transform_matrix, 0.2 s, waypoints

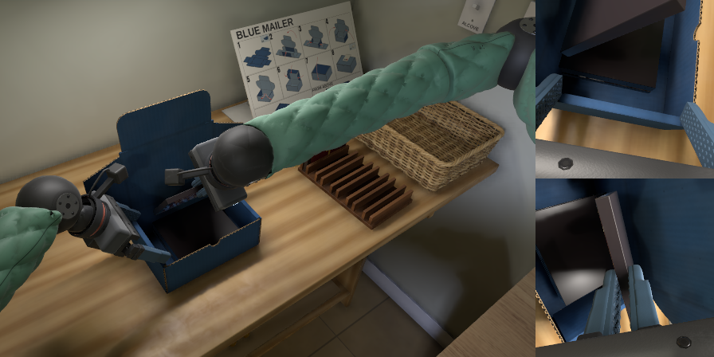R 774 -60 173, 61 1 -79, 79 1 61, 9. L 783 52 100, 1 -65 -76, -100 -1 0, 110. Base. Camera 242 228 751, 57 -48 -67, -59 -80 7
right matrix: -0.010 0.790 0.614 0.774 1.000 0.007 0.008 -0.060 0.002 0.614 -0.790 0.173; gripper: 0.009
left matrix: 0.011 -1.000 0.009 0.783 -0.759 -0.014 -0.651 0.052 0.651 0.000 -0.759 0.100; gripper: 0.110
base: 0.000 0.000 0.000

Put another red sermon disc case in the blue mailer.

right matrix: -0.012 0.793 0.609 0.785 1.000 0.008 0.009 -0.059 0.002 0.609 -0.793 0.136; gripper: 0.033
left matrix: 0.012 -1.000 0.003 0.782 -0.767 -0.011 -0.641 0.052 0.641 0.005 -0.767 0.091
